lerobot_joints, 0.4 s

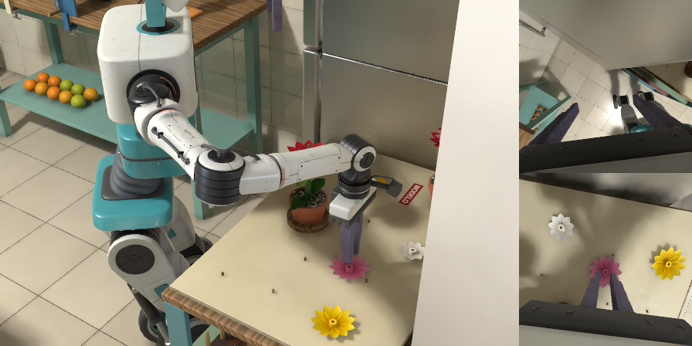R joints 98 70 -107 97 -89 81 -114, 447 -417 886, 0 0 -100, -64 -77 0, 22. L joints 146 55 -117 105 124 -103 46, 378 287 1155, 0 0 -100, 0 -100 0, 128. Torso joints 358. Base. Camera 145 -1532 1890, 8 82 -57, 99 -12 -3
{"right_j1.pos": 97.8, "right_j2.pos": 70.3, "right_j3.pos": -106.6, "right_j4.pos": 96.7, "right_j5.pos": -88.6, "right_j6.pos": 80.7, "right_j7.pos": -114.4, "right_grip.pos": 17, "left_j1.pos": 145.9, "left_j2.pos": 55.1, "left_j3.pos": -116.7, "left_j4.pos": 104.7, "left_j5.pos": 124.3, "left_j6.pos": -102.8, "left_j7.pos": 46.2, "left_grip.pos": 100, "t1.pos": 357.8, "forward.pos": 0.0, "left.pos": 0.0, "turn_left.pos": 0.0}

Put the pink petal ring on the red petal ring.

{"right_j1.pos": 94.4, "right_j2.pos": 69.6, "right_j3.pos": -107.5, "right_j4.pos": 96.0, "right_j5.pos": -90.0, "right_j6.pos": 76.8, "right_j7.pos": -114.1, "right_grip.pos": 17, "left_j1.pos": 145.9, "left_j2.pos": 55.1, "left_j3.pos": -116.7, "left_j4.pos": 104.7, "left_j5.pos": 124.3, "left_j6.pos": -102.8, "left_j7.pos": 46.2, "left_grip.pos": 100, "t1.pos": 357.9, "forward.pos": -0.1, "left.pos": 0.0, "turn_left.pos": 0.0}
